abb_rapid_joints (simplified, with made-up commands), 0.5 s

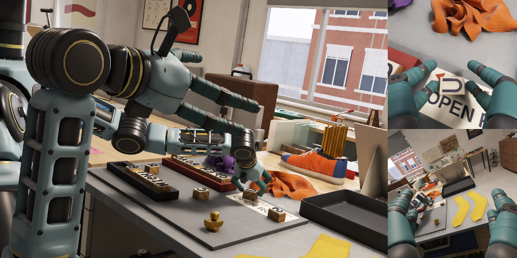R joints 21 35 49 143 -92 92 -65, 383 -294 397, 85 51 -12, 44 -82 -37, 112, tips 19 -66 131, 19 66 131, -19 66 131, -19 -66 131. L joints 60 15 -38 46 -2 -77 159, 713 359 53, 43 56 -71, 79 -61 1, 44, tips 19 30 131, 19 -31 131, -19 -30 131, -19 30 131. Torso joints 685. Base. Camera 232 -885 458, 21 96 -19, 97 -19 13
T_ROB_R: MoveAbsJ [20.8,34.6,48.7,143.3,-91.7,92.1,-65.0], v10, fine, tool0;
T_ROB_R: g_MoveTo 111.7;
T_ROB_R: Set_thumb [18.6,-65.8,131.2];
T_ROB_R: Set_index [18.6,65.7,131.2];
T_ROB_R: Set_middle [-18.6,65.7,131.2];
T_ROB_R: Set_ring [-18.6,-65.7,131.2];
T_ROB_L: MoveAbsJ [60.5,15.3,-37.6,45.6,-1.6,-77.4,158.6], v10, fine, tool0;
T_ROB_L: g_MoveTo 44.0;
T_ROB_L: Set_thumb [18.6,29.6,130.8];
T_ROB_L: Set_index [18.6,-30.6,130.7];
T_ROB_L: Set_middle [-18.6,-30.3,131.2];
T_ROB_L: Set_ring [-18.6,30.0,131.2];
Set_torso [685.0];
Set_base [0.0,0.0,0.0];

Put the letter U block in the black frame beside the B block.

T_ROB_L: MoveAbsJ [61.5,16.5,-39.4,47.2,0.6,-79.0,158.7], v20, fine, tool0;
T_ROB_L: g_MoveTo 6.2;
T_ROB_L: Set_thumb [18.6,9.8,125.3];
T_ROB_L: Set_index [18.6,-1.8,121.7];
T_ROB_L: Set_middle [-18.6,-0.5,121.3];
T_ROB_L: Set_ring [-18.6,0.5,121.3];
